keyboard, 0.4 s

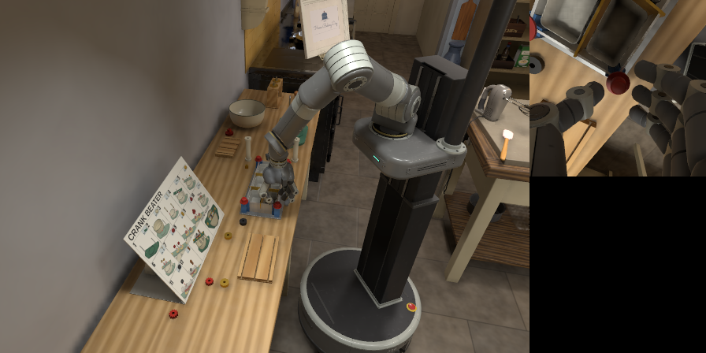R 58 934 1084, 1 100 9, 94 -4 34, 32, tips 0 -28 176, 30 27 178, 0 27 178, -30 27 178. Base. Camera 1036, 1 61 79, 100 -1 0

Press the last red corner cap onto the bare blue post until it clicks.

> r90 z29 thumb 0 -3 0 index 0 3 0 middle 0 2 0 ring 0 4 0
